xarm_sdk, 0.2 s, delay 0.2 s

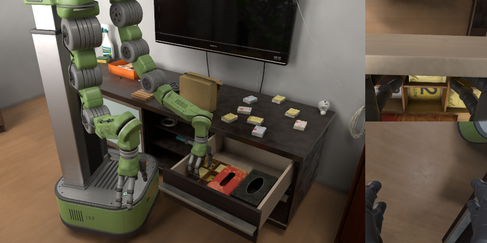R 318 -415 544, 0 0 -100, 0 100 0, 126, tips 18 -74 147, 18 74 147, -18 74 147, -18 -74 147. L 481 -17 381, 0 0 -100, 38 92 0, 76, tips 18 46 147, 18 -46 147, -18 -46 147, -18 46 147. Base. Camera 687 -1204 1271, -21 86 -47, 97 24 0
right.set_servo_cartesian([318.5, -415.5, 544.4, 179.9, -0.1, 180.0])
right.set_gripper_position(850)
right.move_thumb(18.4, -73.8, 146.7)
right.move_index(18.4, 73.7, 146.7)
right.move_middle(-18.4, 73.7, 146.7)
right.move_ring(-18.4, -73.7, 146.7)
left.set_servo_cartesian([480.7, -16.7, 380.9, -179.8, 0.0, 157.6])
left.set_gripper_position(510)
left.move_thumb(18.4, 46.2, 146.7)
left.move_index(18.4, -45.5, 146.7)
left.move_middle(-18.4, -46.3, 146.8)
left.move_ring(-18.4, 46.4, 146.7)
base.move(0.0, 0.0, 0.0)

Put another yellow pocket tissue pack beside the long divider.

left.set_servo_cartesian([480.8, -16.0, 443.4, -179.8, 0.0, 157.6])
left.set_gripper_position(555)
left.move_thumb(18.4, 49.2, 146.7)
left.move_index(18.4, -48.5, 146.7)
left.move_middle(-18.4, -49.3, 146.8)
left.move_ring(-18.4, 49.4, 146.7)
